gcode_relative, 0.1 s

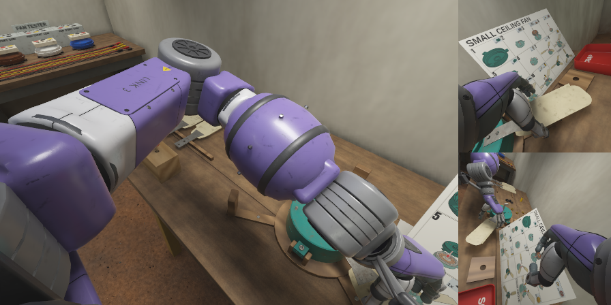R 463 -332 322, 0 0 -100, 61 79 0, 16, tips 17 25 106, 17 69 108, 6 44 74, -10 40 66. L 397 -50 106, -11 -25 -96, -86 51 -4, 82, tips 15 2 125, 21 -96 125, 4 -95 125, -13 -96 122. Base. Head 46 43. Camera 152 60 496, 51 53 -68, 71 -70 0

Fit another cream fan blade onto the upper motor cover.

T1 G91 G1 X0.0 Y0.0 Z0.0 A0.0 B0.0 C0.0 S16.1
T2 G91 G1 X0.0 Y0.0 Z18.6 A0.0 B0.0 C0.0 S78.6
T2 M100 (thumb) 0.0 2.2 0.0
T2 M100 (index) 0.0 -2.0 0.0
T2 M100 (middle) 0.0 -1.0 0.0
